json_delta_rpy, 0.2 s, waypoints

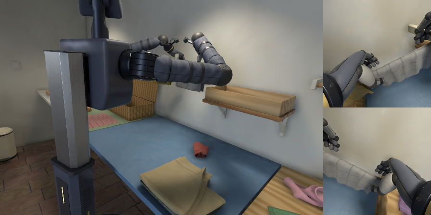R 631 -249 495, 22 15 -96, 94 -28 17, 45, tips 15 17 124, 21 77 125, 4 77 125, -13 78 121, -27 80 109. L 679 -81 497, 11 -25 -96, -95 27 -18, 46, tips 15 -16 124, 21 -78 126, 4 -77 125, -13 -77 121, -28 -80 109. Base. Camera -486 -649 556, 82 50 -27, 53 -84 5

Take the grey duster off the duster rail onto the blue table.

{"right": {"position": {"x": 0.3, "y": -0.5, "z": -5.2}, "thumb": {"thumb_x": 0.1, "thumb_y": -0.2, "thumb_z": 0.0}, "index": {"index_x": 0.0, "index_y": -0.1, "index_z": -0.2}, "middle": {"middle_x": 0.0, "middle_y": 0.1, "middle_z": 0.0}, "ring": {"ring_x": 0.0, "ring_y": 0.1, "ring_z": 0.0}, "little": {"little_x": 0.1, "little_y": 0.2, "little_z": 0.0}}, "left": {"position": {"x": 0.1, "y": -0.1, "z": -5.9}, "thumb": {"thumb_x": 0.1, "thumb_y": 0.2, "thumb_z": 0.0}, "index": {"index_x": 0.0, "index_y": -0.1, "index_z": 0.0}, "ring": {"ring_x": 0.0, "ring_y": -0.1, "ring_z": 0.0}, "little": {"little_x": 0.1, "little_y": -0.2, "little_z": 0.0}}, "base": {"forward": 0.1, "left": 0.0, "turn_left": 0.0}}
